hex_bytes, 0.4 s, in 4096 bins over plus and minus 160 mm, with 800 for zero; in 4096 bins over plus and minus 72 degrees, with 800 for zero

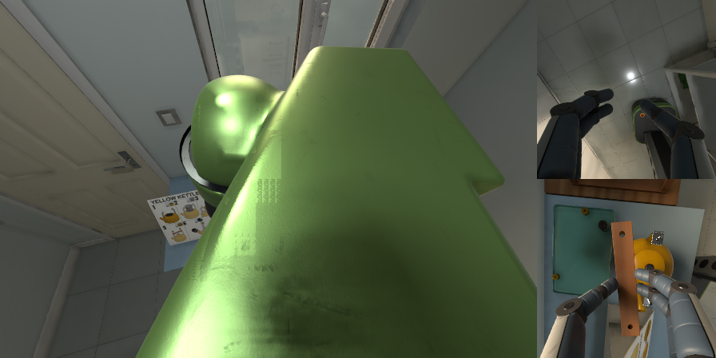R -5 789 497, 23 97 12, 43 1 -90, 21, tips 0 -19 145, 12 19 146, -12 19 147. L -611 822 -285, -10 99 3, 27 0 96, 36, tips 0 27 146, 12 -26 147, -12 -26 147. Base. Head -85 57. Camera 1030, 0 83 55, 100 0 0

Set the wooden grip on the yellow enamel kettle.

8368DB8B57BE7F98D3F458008067F88008008008008007F3800800800800800800B7A800800800800800800800800800800800800800800
